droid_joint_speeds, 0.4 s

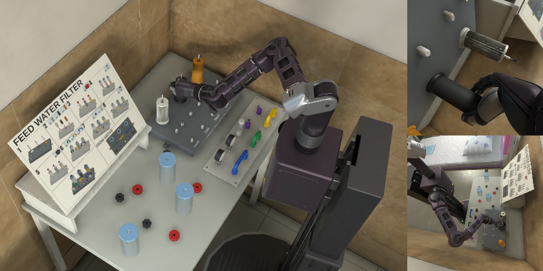R joints 74 68 -113 108 -16 -60 39, 529 -382 121, 49 -79 -37, 84 54 -5, 40, tips 13 11 105, 20 63 106, 5 63 106, -9 36 47, -18 35 43. Torso joints 680. Base. Camera 126 797 1475, 14 -58 -80, -94 -33 7

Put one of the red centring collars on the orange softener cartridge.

[0.00, 0.00, 0.00, 0.00, 0.00, 0.00, 0.00, 0.37, 0.000, -0.003, -0.001, 0.000, 0.015, -0.001, 0.000, 0.016, -0.001, -0.001, -0.003, 0.016, -0.001, -0.002, 0.008, 0.000, 0.000, 0.000, 0.000]
